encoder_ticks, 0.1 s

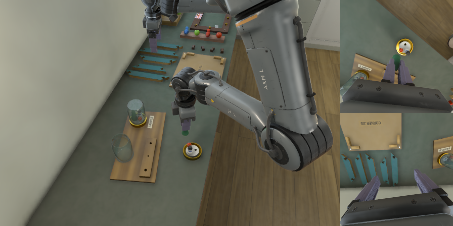R joints -23 4 -3 123 13 -100 -8, 298 -255 1046, 0 0 -100, 0 100 0, 94. L joints -31 28 -46 120 23 -78 46, 130 131 962, 0 0 -100, -28 96 0, 14. Torso joints 703. Base. Camera 83 683 1657, 12 -65 -75, -99 -14 -4
1790,2093,2009,3447,2200,905,1951,94,1698,2372,1527,3412,2310,1161,2567,14,703,0,0,2048

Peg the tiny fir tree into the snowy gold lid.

1791,2094,2010,3447,2200,905,1952,94,1648,2408,1516,3427,2352,1204,2604,0,703,0,0,2048
